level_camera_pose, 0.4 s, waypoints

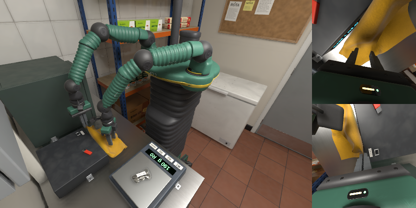R -411 612 631, -1 100 -1, -68 -1 -74, 2. L -248 697 587, 1 100 1, 12 -1 99, 42. Base. Camera 742, 2 58 82, 100 -4 0
R397653408499600499432499426002 L438674397501600501512499599042 B500500500

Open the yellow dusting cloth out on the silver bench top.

R397653408499600499432499426001 L436681397499600500511500599042
